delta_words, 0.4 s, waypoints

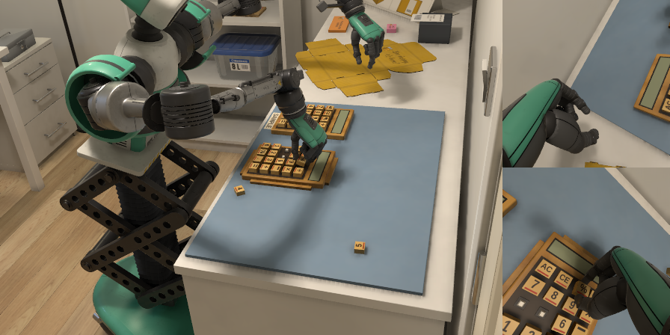R 59 791 1237, -31 95 11, 90 32 -30, 8, tips 15 29 124, 16 60 126, 7 45 62, -10 42 56, -22 42 51. L 267 699 1587, -1 100 1, -60 -1 80, 15, tips 15 -26 124, 15 -68 126, 6 -43 74, -10 -41 65, -21 -39 60. Base. Camera 844, -5 55 84, 100 9 0

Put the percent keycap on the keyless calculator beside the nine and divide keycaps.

R right 1 down 6 near 1 tipnear 1 close 8t500501500i500499500m500500500r500500500l500500500 L right 0 close 1t500500500i500500500m500500500r500500500l500500500 B500500500
